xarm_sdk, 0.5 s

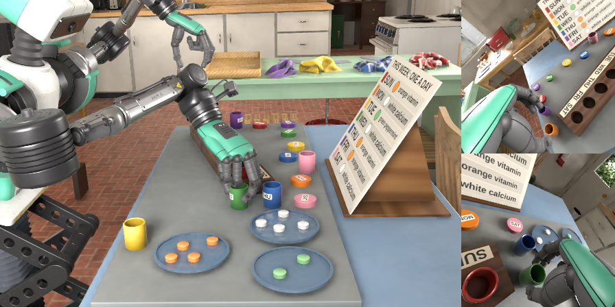R 561 -213 46, 0 0 -100, 77 -64 1, 34, tips 15 22 124, 24 70 126, 6 71 126, -10 40 66, -21 39 59. L 433 262 210, -1 0 -100, -100 0 1, 47, tips 15 -16 124, 24 -78 125, 6 -78 125, -10 -40 66, -21 -39 59. Base. Camera 592 -1100 434, -5 94 -33, 100 4 -3
right.set_servo_cartesian([560.5, -213.0, 46.1, 179.6, 0.1, 50.2])
right.set_gripper_position(299)
right.move_thumb(15.0, 22.1, 124.4)
right.move_index(23.6, 70.4, 125.6)
right.move_middle(6.1, 71.2, 125.6)
right.move_ring(-10.0, 40.2, 65.8)
right.move_little(-21.1, 39.3, 59.5)
left.set_servo_cartesian([432.5, 261.7, 209.9, 179.6, 0.2, -90.0])
left.set_gripper_position(418)
left.move_thumb(15.2, -15.8, 123.9)
left.move_index(23.8, -78.0, 125.4)
left.move_middle(6.1, -78.0, 125.1)
left.move_ring(-9.6, -40.3, 66.1)
left.move_little(-20.8, -39.4, 59.2)
base.move(0.0, 0.0, 0.0)

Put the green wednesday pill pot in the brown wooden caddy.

right.set_servo_cartesian([560.1, -213.0, 47.7, 179.7, 0.1, 50.3])
right.set_gripper_position(143)
right.move_thumb(15.7, 28.3, 123.7)
right.move_index(23.9, 64.6, 125.0)
right.move_middle(6.1, 64.6, 124.8)
right.move_ring(-10.0, 40.4, 65.8)
right.move_little(-20.8, 39.3, 59.5)
left.set_gripper_position(420)
left.move_thumb(15.3, -15.6, 123.9)
left.move_index(23.7, -78.3, 125.1)
left.move_middle(6.1, -78.3, 124.8)
left.move_ring(-9.7, -40.7, 65.9)
left.move_little(-20.6, -39.4, 59.0)
base.move(0.0, 0.1, 0.0)
